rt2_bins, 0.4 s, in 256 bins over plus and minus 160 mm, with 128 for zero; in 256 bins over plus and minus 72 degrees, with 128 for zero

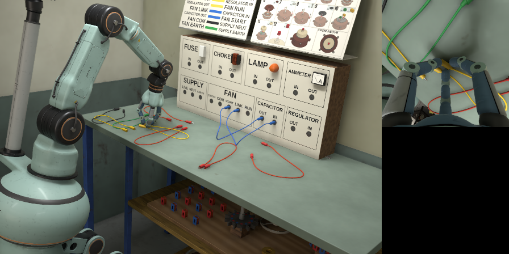R 411 91 18, -8 18 -98, 43 -88 -20, 19, tips 0 -16 146, 15 9 146, -15 9 146. Base. Camera -693 -1259 630, 67 66 -34, 72 -69 7

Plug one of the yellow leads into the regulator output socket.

0 128 129 127 128 128 128 219 128 127 128 128 128 128 128 128 128 128 128 128
